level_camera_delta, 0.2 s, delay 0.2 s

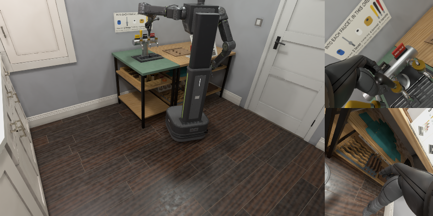R 601 855 2060, 20 98 -2, -39 10 91, 81, tips 13 -10 103, 18 89 104, 3 90 105, -11 90 102, -24 88 86. L -128 434 2278, 0 100 -1, 51 -1 -86, 24, tips 13 -19 105, 20 -56 105, 5 -55 105, -8 -34 56, -17 -32 50. Base. Camera 1515, 3 55 84, 100 -5 0

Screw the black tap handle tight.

R500500499500500500500t500500500i500500500m500500500r500500500l500500500 L498500498501603500483t502474491i498515495m499509495r499500496l501500497 B500500500
